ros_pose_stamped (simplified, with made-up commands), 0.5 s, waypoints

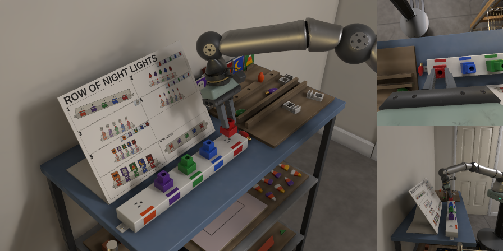R 688 39 964, -30 14 -94, 44 90 -1, 21. Base. Camera 493 1015 1703, 24 -76 -61, -95 -30 0
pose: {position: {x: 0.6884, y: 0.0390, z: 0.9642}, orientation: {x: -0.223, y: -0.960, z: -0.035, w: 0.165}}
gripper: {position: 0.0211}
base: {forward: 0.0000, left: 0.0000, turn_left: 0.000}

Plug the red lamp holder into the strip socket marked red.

pose: {position: {x: 0.6887, y: 0.0389, z: 0.9546}, orientation: {x: -0.220, y: -0.960, z: -0.039, w: 0.169}}
gripper: {position: 0.0132}
